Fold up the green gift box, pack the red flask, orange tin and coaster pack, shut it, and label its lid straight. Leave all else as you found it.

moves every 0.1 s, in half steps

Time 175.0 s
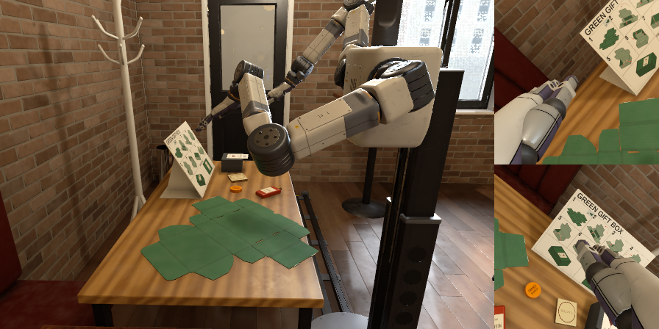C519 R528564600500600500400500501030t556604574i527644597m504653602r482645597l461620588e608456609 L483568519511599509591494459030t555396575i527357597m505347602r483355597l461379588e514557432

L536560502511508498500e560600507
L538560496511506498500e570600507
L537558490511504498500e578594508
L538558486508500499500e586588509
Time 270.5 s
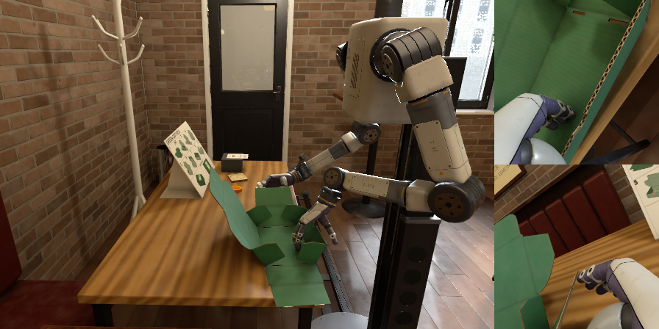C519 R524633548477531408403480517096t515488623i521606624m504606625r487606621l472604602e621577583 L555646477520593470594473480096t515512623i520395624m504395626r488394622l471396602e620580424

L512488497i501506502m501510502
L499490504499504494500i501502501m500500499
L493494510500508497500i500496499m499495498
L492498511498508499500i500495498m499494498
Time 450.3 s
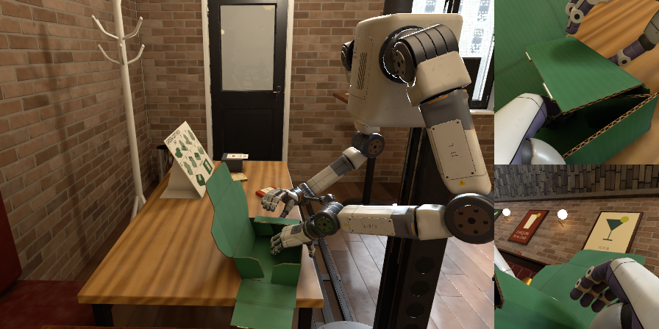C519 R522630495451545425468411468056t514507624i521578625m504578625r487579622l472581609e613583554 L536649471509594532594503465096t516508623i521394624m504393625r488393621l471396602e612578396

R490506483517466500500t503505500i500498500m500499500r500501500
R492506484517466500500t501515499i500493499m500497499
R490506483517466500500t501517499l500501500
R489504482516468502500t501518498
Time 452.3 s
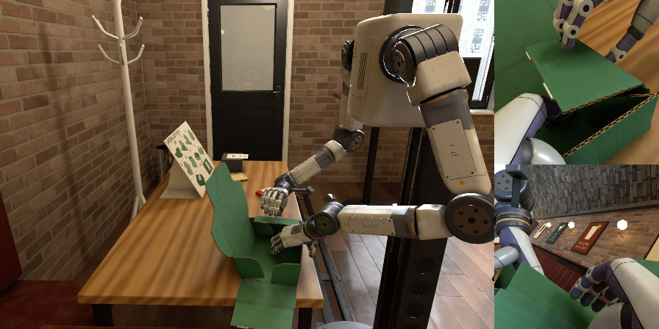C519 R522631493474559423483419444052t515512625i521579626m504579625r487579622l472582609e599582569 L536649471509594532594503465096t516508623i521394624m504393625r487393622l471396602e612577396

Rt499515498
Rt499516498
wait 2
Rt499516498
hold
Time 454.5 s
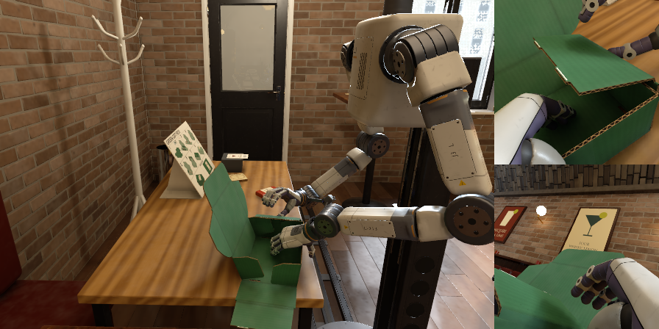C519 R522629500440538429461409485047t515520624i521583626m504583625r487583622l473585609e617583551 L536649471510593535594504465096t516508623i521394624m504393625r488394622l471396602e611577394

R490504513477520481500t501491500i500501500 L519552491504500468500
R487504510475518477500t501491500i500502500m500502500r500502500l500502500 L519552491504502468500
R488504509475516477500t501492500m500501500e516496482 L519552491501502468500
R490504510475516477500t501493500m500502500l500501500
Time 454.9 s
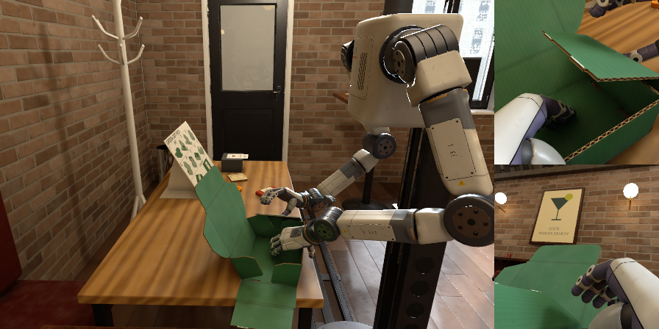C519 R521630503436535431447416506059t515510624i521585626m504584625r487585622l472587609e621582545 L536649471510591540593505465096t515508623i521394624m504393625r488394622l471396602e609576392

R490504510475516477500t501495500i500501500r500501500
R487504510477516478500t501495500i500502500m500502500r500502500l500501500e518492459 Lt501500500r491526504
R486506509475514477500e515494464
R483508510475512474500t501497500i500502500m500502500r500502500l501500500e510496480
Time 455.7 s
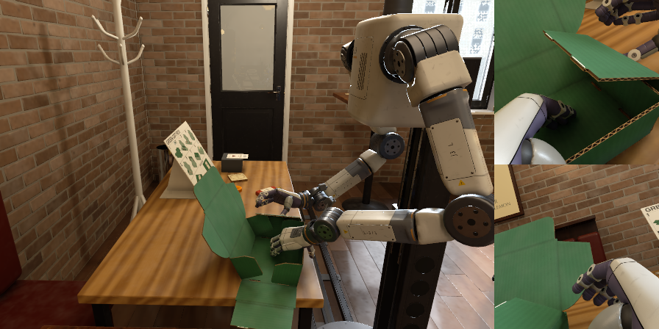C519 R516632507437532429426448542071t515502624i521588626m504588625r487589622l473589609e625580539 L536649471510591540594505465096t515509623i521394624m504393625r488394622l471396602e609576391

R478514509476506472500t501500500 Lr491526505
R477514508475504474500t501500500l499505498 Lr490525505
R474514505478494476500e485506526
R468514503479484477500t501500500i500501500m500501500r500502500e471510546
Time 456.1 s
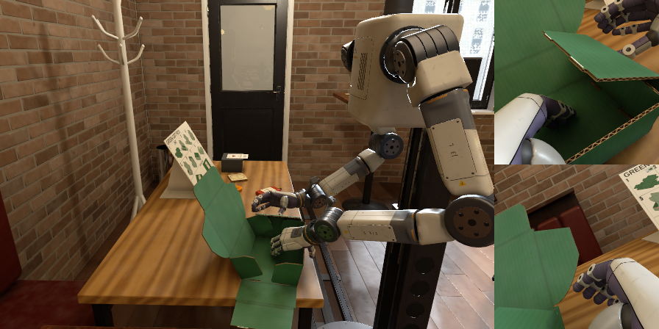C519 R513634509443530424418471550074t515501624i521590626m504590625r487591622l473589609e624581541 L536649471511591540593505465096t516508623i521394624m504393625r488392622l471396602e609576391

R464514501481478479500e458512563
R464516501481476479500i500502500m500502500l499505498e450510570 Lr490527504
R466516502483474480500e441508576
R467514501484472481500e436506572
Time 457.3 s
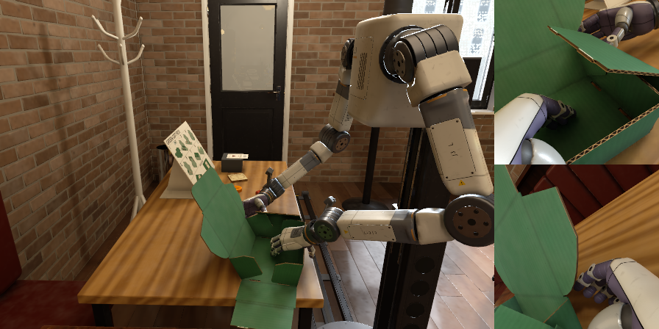C519 R502639504512518402401506489077t515501625i521592626m504592625r487593622l473591608e583582569 L536649471510591540593505465096t515508623i521394624m504393625r488393622l471396602e609576391

R490502490499478502500
Lt501500500r489526504
hold
Rt500502500
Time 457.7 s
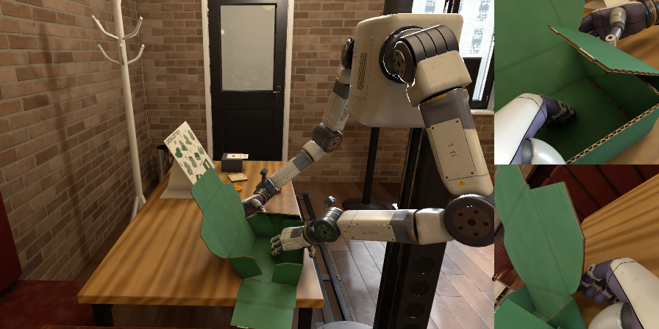C519 R502638503521517404402505480077t515501624i521592626m504592625r487593622l473591608e577581569 L536649471510591540593505465096t516509623i521394624m504393625r488393622l471396602e609576391

hold
Rt501502500
R502502497500500500500
R514500495501500506500 Lt500499500
R520498493501500508500
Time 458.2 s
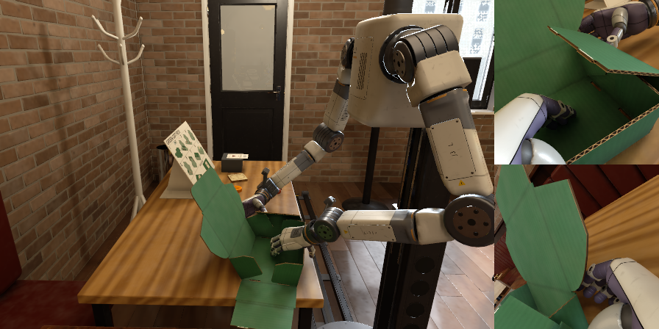C519 R504638502521518404402503479075t515503624i521592626m504592625r487593622l473591608e579582569 L536649471510591540593505465096t516508623i521394624m504393625r488393622l471396602e609576391

R522498491501500508500
R522498491501500508500t501499500 Lt499500500
R522498491501500508500
R522498491501500508500i499498500 Lr489525504
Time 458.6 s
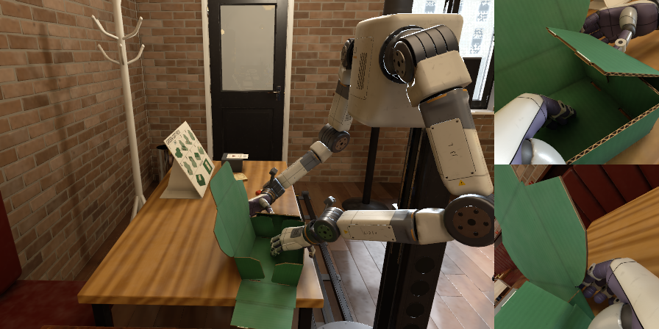C519 R509637501519520404402497480075t515503624i521594625m504592625r487593622l473591608e585582570 L536649471510591540593505465096t516508623i521394624m504393625r488393622l471396602e609576391

R523498492501500508500
R519500491501500506500t500499500e522498507
R513504490i500498500
R504504488500500500500t500498500
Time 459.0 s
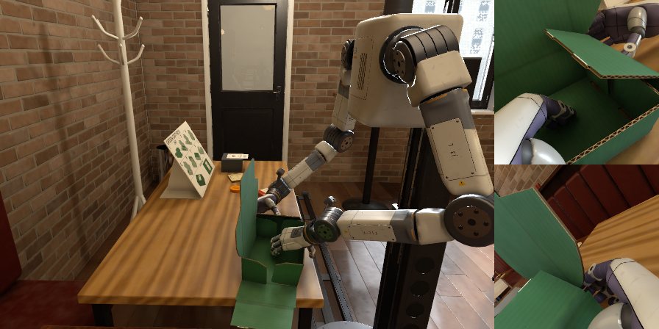C519 R514637500518522404402492480076t515502624i520593625m504592625r487593622l473591608e589582571 L536649471510591540593505465096t515508623i521394624m504393625r488393622l471396602e609576391

R497502483i501498500 Lr488525504
R494502481i501497500 L519552494
R494502478
R494502478t501500500
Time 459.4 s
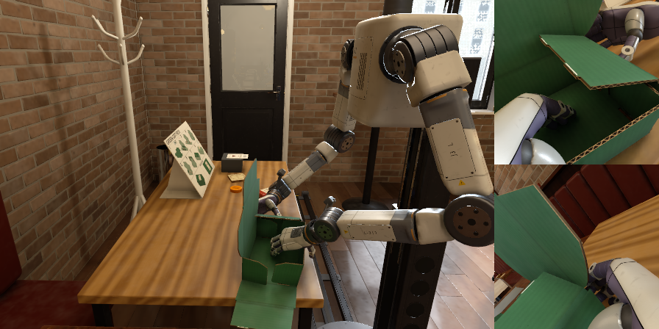C519 R514637497518522404402492480078t515500624i521593625m504593625r487593622l473592608e590582570 L536649471510591540594505465096t515508623i521394624m504393625r488393622l471396602e610576391

R493502475
R494502481i500497501 Lt501500500
Rt502504501i500497501
Lt501500501
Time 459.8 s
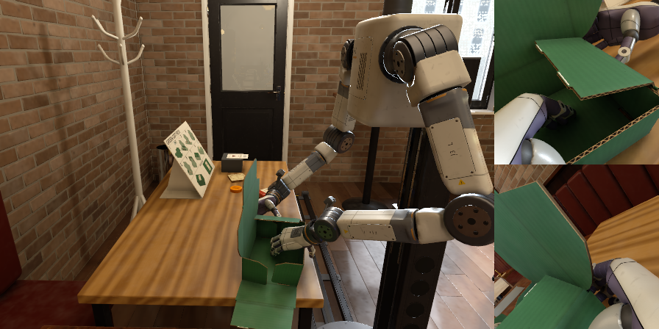C519 R514636496519522404403492479080t514497624i521592625m504593625r487593622l473592608e589583569 L536649471510591540594505465096t515508623i521394624m504393625r488393622l471396602e610576391

Rt503506501
R499504484t503507501
Rt503508501
hold
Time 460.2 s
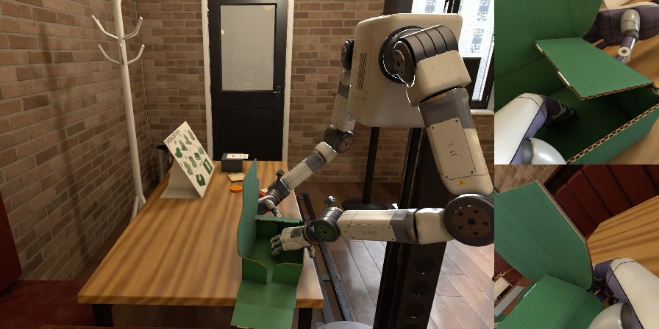C519 R514636496519522404403492479080t514498624i521592625m504593625r487593622l473592608e589583569 L536649471510591540593505465096t516509623i521394624m504393625r488393621l471396602e609576391

Ri500499500m500501500r500502500l500504499
R495504484t504507502i500499501m500502500 Lt500502500
R491502481m500501500 Lt500502499
R489502482t504504502i501502501m500503500r500503500l499503499
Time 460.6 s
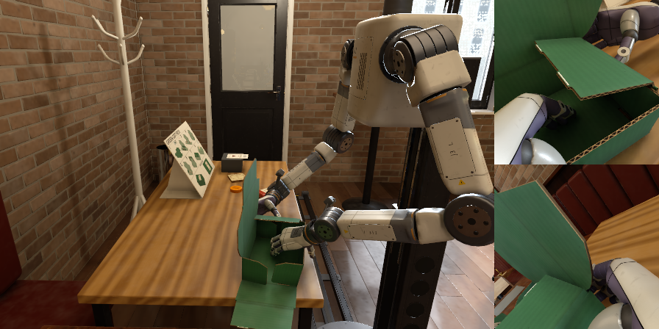C519 R513636496519522404403492478081t514497624i521593626m504594625r487594622l473595607e588583569 L536649471510591540594505465096t516511623i521394624m504393625r488393621l471396602e609576391

R489502482i501503500 Lt500500499
R490502483i500504499l500502499 Lt500498500
Rt504508502 Lt500497501
Rt504510502
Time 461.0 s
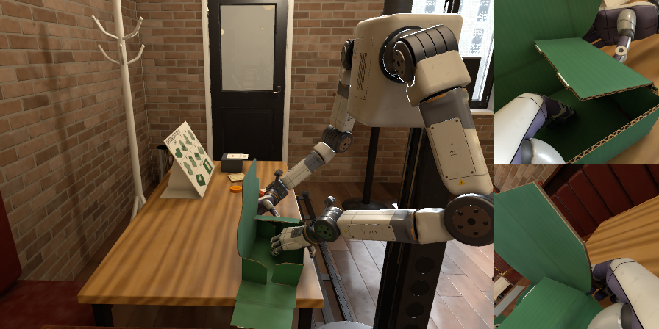C519 R512636496520522405403492478088t514494624i521597626m504596625r487597622l473596606e587583569 L536649471510591540594505465096t515509623i521394624m504393625r488393621l471396602e609576391

hold
Rt505511502
Rt505511502 Lr488525505
Rt505512502
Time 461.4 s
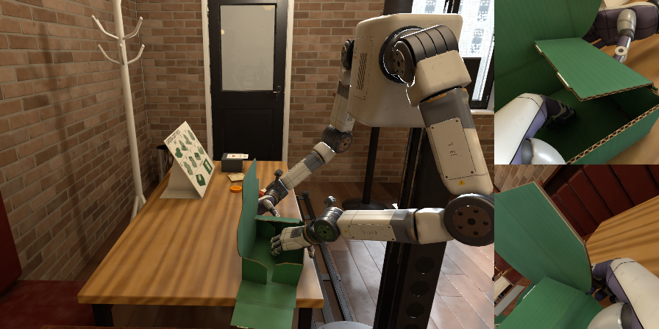C519 R513636496520522405403492478087t514494624i521597625m504596625r487597622l473596607e587583569 L536649471511591540594505465096t515508623i521394624m504393625r488393622l471396602e609576391

Rt505512502
Rt505512502
Rt505513502
hold
Lt501500500
Rt505513501 Lr488526504
Rt505514501
hold
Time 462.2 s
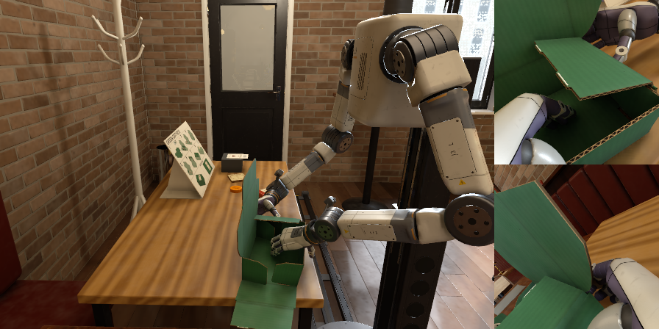C519 R513637496520522405403492478086t515496624i521597625m504596625r487597622l473596606e587583569 L536649471510591540594505465096t516508623i521394624m504393625r488393622l471396602e610576391

Rt505514502
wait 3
Rt505515502
Lr488526503
hold
R490502483
hold
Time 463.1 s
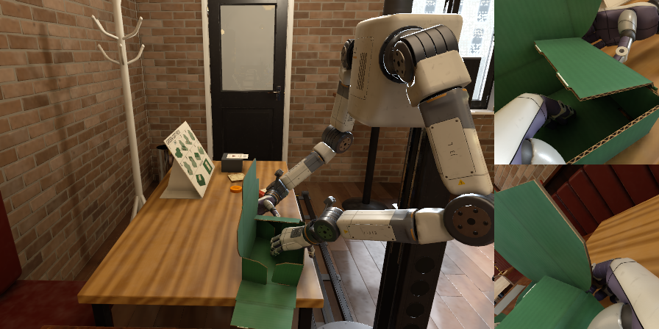C519 R513637496520522405403492478086t515496624i521597625m504596625r487597622l473596606e587583569 L536649471511591540593504465096t516508623i521394624m504393625r487393621l471396602e609576391

Lt500499500
Rt505516502 Lr488526505
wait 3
Rt505517502 Lr489526505
Rt505517503
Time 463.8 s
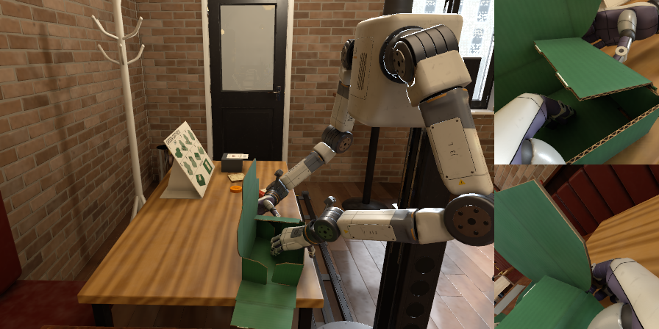C519 R513637496520522405403492477086t515496624i521597625m504596625r487597622l473596606e587583569 L536649471511591540593504465096t516507623i521394624m504393625r487393621l471396602e609576391

hold
R492500484498510499500 Lr489527505
R496502489500526497500
R499502494501538496500
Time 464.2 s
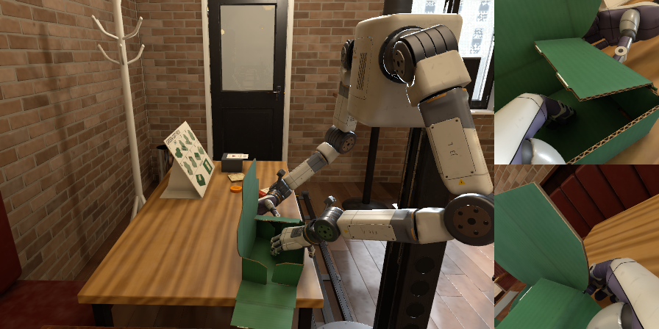C519 R513637497512523403401494487085t515496625i521597625m504596625r487597622l473596606e590583568 L536649471510591540594505465096t516508623i521394624m504393625r487393622l471396602e610576391

R502502497500542493500
R501504496499544494500t505517501
R499504494499544494500t505515501 Lr489527504
R498504493499546494500e575502439
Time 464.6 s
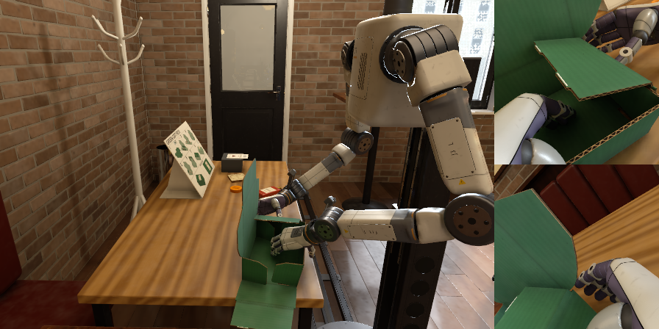C519 R514637501487524404401498513084t514497625i521597625m504596625r487597622l473596606e605583564 L536649471510591540594505465096t516507623i521394624m504393625r487393622l471396602e609576391

R496502492501546496500
R497504490501540496500t503506501i500499500m500499500r501498500l500499500
R495504484501526498500t502510501i500495501m500497500
R491502478t502518501i500490501m501495500r500496500l500498501 Lr490527504
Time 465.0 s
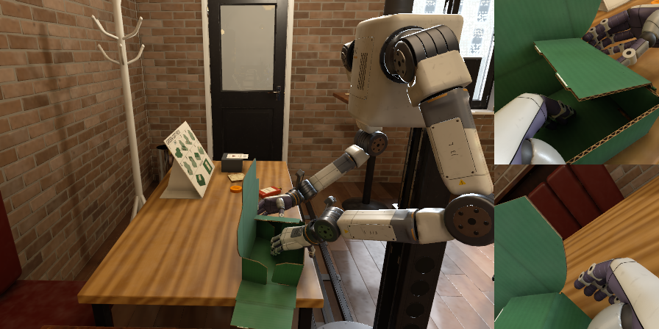C519 R515637503470525408405499531082t514497624i521594626m504594625r488595622l473593608e616582557 L536649471510591540593505465096t516508623i521394624m504393625r487393622l471396602e609576391

R492502474t502529500i499485501m501492500l499500500
R493502475500508503500t502529500i499488500m500493500r500495500l499499501
R492502474t503535497i500488499m500492499
R488502476t504526498m500493500r500495500l500496501 Lt501500500r491527504
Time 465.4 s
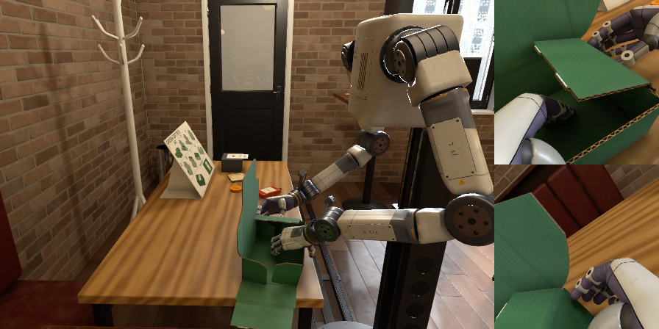C519 R517637502470526408405499531048t511518624i521578626m504585625r488590622l473590609e618582556 L536649471510591540593505465096t516508623i521394624m504393625r486393622l471396602e609576391

R488502476500508503500t504494499i501507499m500500501
R488500479t506486501i500507500m500500501r500495500l499499500 Lr491527504
R491500478t506483501i500506500l499501499
R497500478499504502500t508485501i500498500m500496500r500495500l500498500 Lr492526504
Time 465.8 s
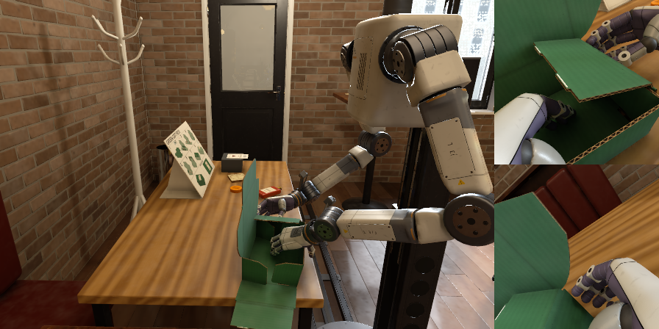C519 R516637502467526409406497533048t510520623i521583625m504584626r488585622l473584611e619582553 L536649471510591540593505465096t516508623i521394624m504393625r486394622l471396602e609576391

R501500476t509484501l499500499
R502500477499502502500t506493502i500499500m500499500r500495500l499500498
R503500475t505499501i500498500m500499499l499500498
R503500475499502502500t505507500i500494500m500497499r500495500l500496498
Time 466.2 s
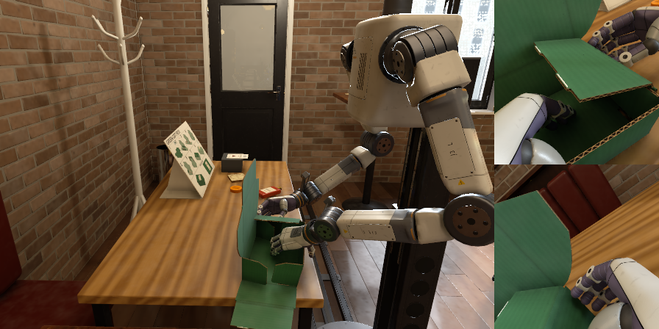C519 R518637501467526409406496534040t511526622i521581625m504581625r488580622l473581610e620581551 L536649471510591540593505465096t516508623i521394624m504393625r487394622l471396602e609576391

Rt506515498i500489499m500494499
R495500479t506514497i500488498m500493499l500498500 Lr492525504
R490498483500502500500t505486503i500501500m500497500
Rt505478504i500505501m500500501
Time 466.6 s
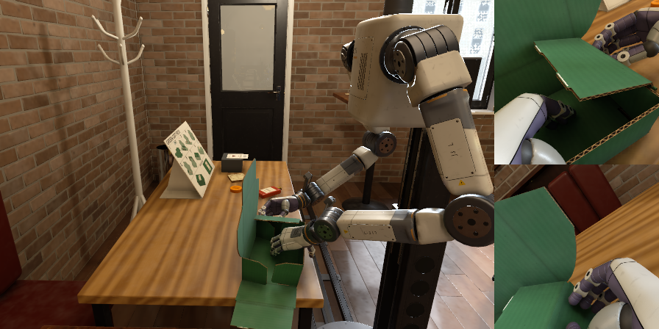C519 R519637500466526410406495534024t511535620i521573625m504575624r488577622l473579609e622581550 L536649471511591540593505465096t516508623i521394624m504393625r487393621l471396602e609576391

Rt506473505 Lt500499500
Rt508472504i500501500
Rt509471504
R498500479502500504500t509471503 Lt499499501
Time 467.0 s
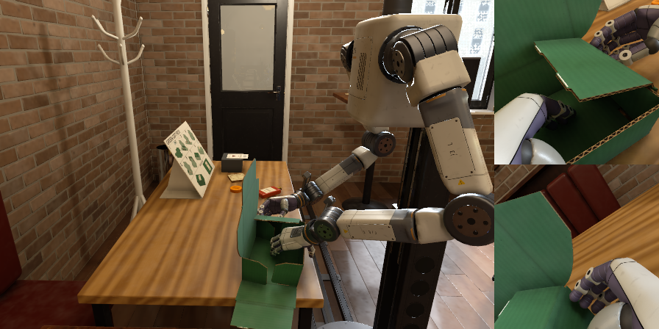C519 R518637502465527410406494535034t513526623i521575625m504576625r488577622l473578609e622581550 L536649471510591540594505465096t516508623i521394624m504393625r487394621l471396602e609576391

R499498477508500516500t509471502
R502494474514502525500t510471501
R503492472517502530500t510471500 Lr492524504
R503492470517504530500t510472500e502500450 Lt501499500
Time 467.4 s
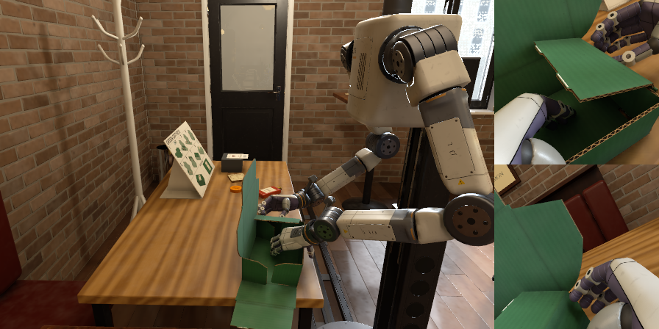C519 R519635502459529414410473534040t513520624i521575625m504576625r488577622l473578609e623581543 L536649471511591540594504465096t515508624i521394624m504393625r487394621l471396602e609576391

R503494470517504530500t511472499e499500462
R503496470519504529500e495500469 Lr492524505
R503496470520502530500e495502476 Lt501500500
R502496467521502528500t511475499e495502479
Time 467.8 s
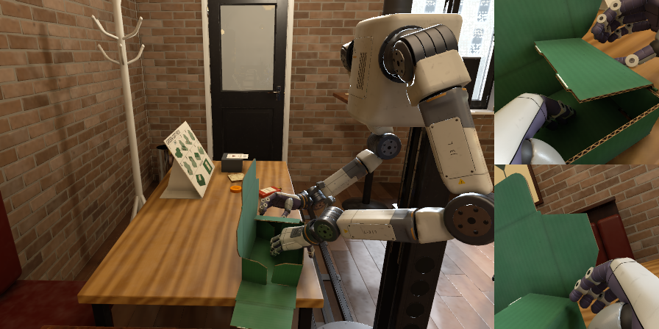C519 R520633502451532419419449529044t514516624i521575625m504576625r488577622l473578609e623581540 L536649471510591540594505465096t515508623i521394624m504393625r487394622l471396602e610576391

R502498467520502527500t512477499e494502478
R501500468520502527500t512479499e494502481 Lt500501500r492524505
R501502468521502528500t512481499e492504484
R501502468523502527500t506491500i500498500m500499500e490504483 Lt501499500
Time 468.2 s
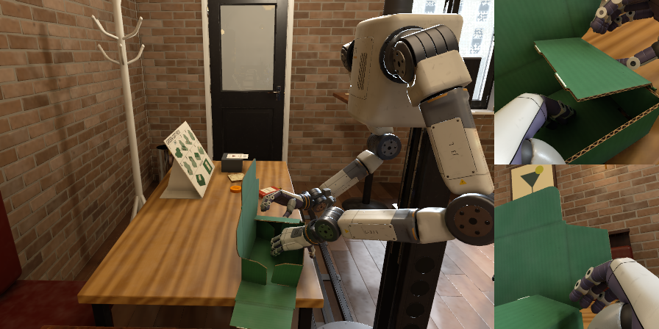C519 R521631500444535425431430519048t514513624i521575625m504576625r488577622l473578609e623581540 L536649470510591539594505465096t515509623i521394624m504393625r487392622l471396602e610576391

R500502470521500525500t503509499i500493499m500496499
R497502470520496527500t503517498i500491499m500495499l500501500
R492500474520494527500t504522496i500491498m500495498 Lt500501500r492525504
R489496477521492525500t506518497i500495499m500498499
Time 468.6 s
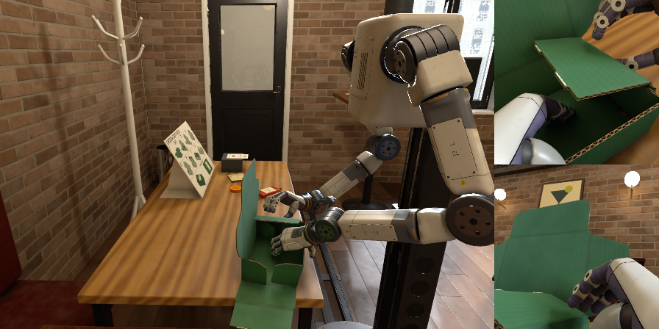C519 R523631498440537429445417503030t509523622i521566624m504571624r488577622l473579609e621582539 L536649470510591539594505465096t516509623i521394624m504393625r487392621l471396602e610576392

R487494480521490525500t506509499i500502500m500501500 Lt499500500
R489494482521486525500t507497502i500509502m500505502r500501500 Lr492526504
R487494480521484523500t506492503i500512502m500507502l500501500
R487498480520480517500t507491502i500510501m500506501r500502500 Lr493526505
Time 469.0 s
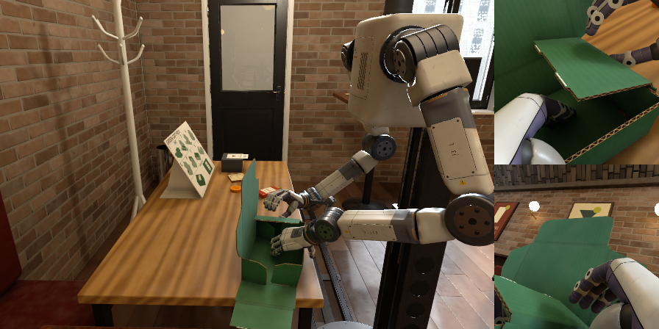C519 R523630496441539429460410484040t508520623i521575625m504576625r488578622l473580609e619582542 L536649470510591540594505465096t515509623i521394624m504393625r487392621l471396602e610576391

R485502479517474510500t509491502i500505500l500501500
R484504481516470505500t510492501i500503500m500502500r500502500l500502500
R486506482516468502500t512494501i500501500e460508550
R487506483516468502500t513495501i500501500m500501500e458506551
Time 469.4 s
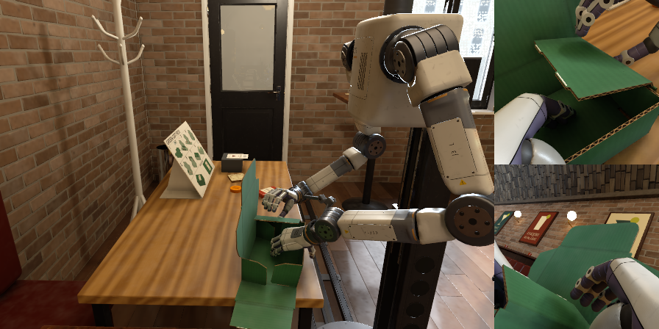C519 R522630495455547424469412464053t510511624i521579625m504579625r487579622l473582609e614583552 L536649470510591540594505465096t515509623i521394624m504393625r488392621l471396602e610576391

R490506483516468502500t513498501i500501500r500501500e454504546
R490504483516468502500t513500501m500501500r500501500l500501500 Lt501499500r492527505
R490504483514468501500i500501500m500501500r500501500
R492506484513470500500t510504500
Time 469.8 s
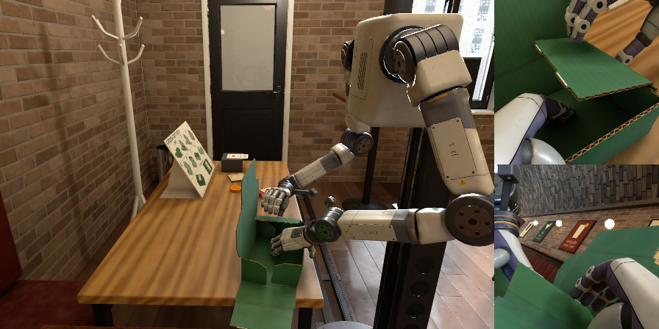C519 R522630493471556423481417447057t516507625i521580625m504580625r487580622l472583609e605583562 L536649470510591540594505465096t516508623i521394624m504393625r488393621l471396602e610576391

R492506487508482499500t509506500
Rt508507500
Rt507507500
Rt506508500
Rt505509500
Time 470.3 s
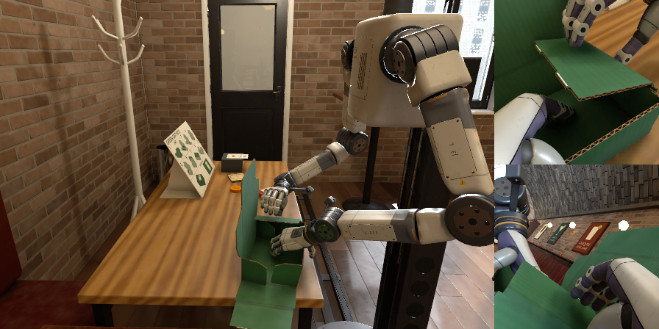C519 R522630493475559424484419443056t517509624i521580625m504580625r487580622l472583609e601583565 L536649470510591540594505465096t516508623i521394624m504393625r488393621l471396602e610576391

Rt505510500 Lt500499501
Rt505510500 Lr492527505
Rt504511500
Rt504512500 Lt500499500
Rt504512500
Rt504513500
